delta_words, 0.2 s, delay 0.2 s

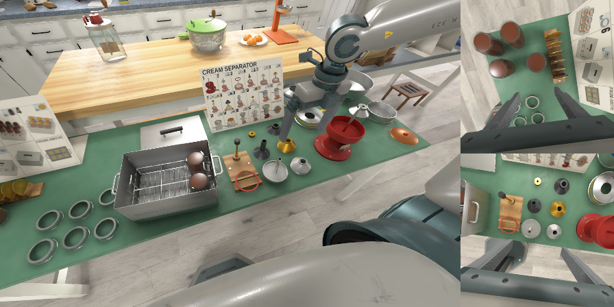R 228 392 388, 0 100 0, 95 0 32, 128. L -769 450 206, 1 100 0, -25 0 97, 90. Base. Camera 652, 0 79 61, 100 0 0

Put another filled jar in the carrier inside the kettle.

R right 0 L left 78 down 35 near 9 tipleft 1 B500500500
